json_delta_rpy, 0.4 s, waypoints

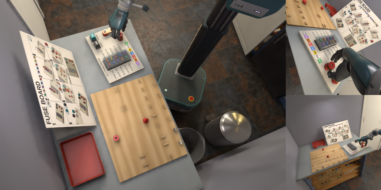R 183 -485 63, 0 0 -100, 97 -23 0, 38, tips 15 20 124, 24 73 125, 6 73 125, -10 41 66, -21 39 60. Base. Camera 796 -244 1045, -32 -2 -95, -31 95 8

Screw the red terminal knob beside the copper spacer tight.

{"arm": {"position": {"x": 1.9, "y": 0.8, "z": 0.2}, "rotation": {"roll": 0.6, "pitch": -1.0, "yaw": 36.7}, "grip": 0.40, "thumb": {"thumb_x": 0.1, "thumb_y": -0.3, "thumb_z": 0.0}, "index": {"index_x": 0.0, "index_y": -0.5, "index_z": 0.0}, "middle": {"middle_x": 0.0, "middle_y": -0.1, "middle_z": 0.0}, "ring": {"ring_x": 0.0, "ring_y": 0.1, "ring_z": -0.1}, "little": {"little_x": 0.1, "little_y": 0.3, "little_z": -0.1}}}
